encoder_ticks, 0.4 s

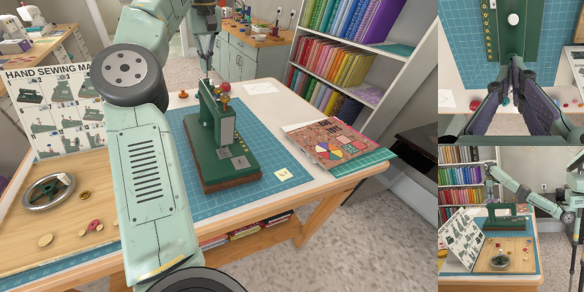R joints -10 121 83 44 73 113 140, 812 -161 277, 5 -1 -100, 0 100 -1, 3. Torso joints 616. Base. Head -17 43. Camera 235 -25 481, 70 -22 -68, -30 -96 0
1929,3424,2991,2551,2881,3339,3646,3,616,0,0,2048,1852,2538

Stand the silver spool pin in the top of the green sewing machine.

1931,3422,2993,2548,2883,3339,3649,0,616,0,0,2048,1852,2538
